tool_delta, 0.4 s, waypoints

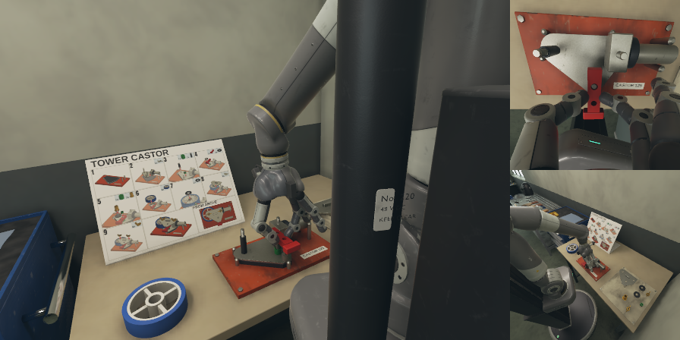R 44 348 560, 5 100 1, 89 -5 46, 16, tips 0 -22 174, 30 99 175, 0 17 176, -30 99 175. Base. Camera 435, -2 31 95, 100 6 0

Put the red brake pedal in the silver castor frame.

R500500514500500500485t500519492i500500500m500473487r500500500 B500500500
